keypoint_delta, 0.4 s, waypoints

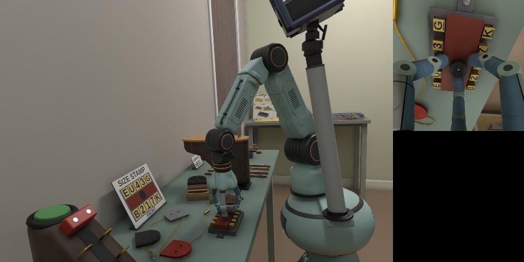R 68 436 878, 2 100 2, 73 -1 -68, 33, tips 0 -25 146, 21 12 147, -21 13 146. Base. Camera 485, -1 17 99, 100 8 0

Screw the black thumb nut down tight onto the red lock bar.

R502500500479500452514500547t500500500i500501500m500500500 B500500500
